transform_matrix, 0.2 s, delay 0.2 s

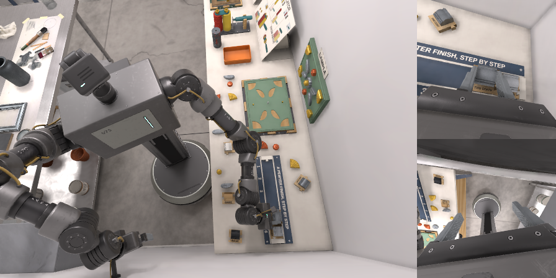R 512 -119 411, 0 0 -100, 0 -100 0, 110. L 624 414 55, 25 65 -71, 93 -36 0, 41. Base. Camera 606 219 1247, -37 4 -93, 39 91 -11
right matrix: 1.000 -0.004 0.002 0.512 -0.004 -1.000 0.001 -0.119 0.002 -0.001 -1.000 0.411; gripper: 0.110
left matrix: 0.252 0.934 0.252 0.624 0.669 -0.356 0.652 0.414 0.699 0.004 -0.715 0.055; gripper: 0.041
base: 0.000 0.000 0.000

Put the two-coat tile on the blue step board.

right matrix: 1.000 -0.005 0.001 0.512 -0.005 -1.000 0.001 -0.119 0.001 -0.001 -1.000 0.411
left matrix: 0.251 0.935 0.251 0.624 0.667 -0.355 0.655 0.414 0.702 0.003 -0.712 0.050; gripper: 0.030
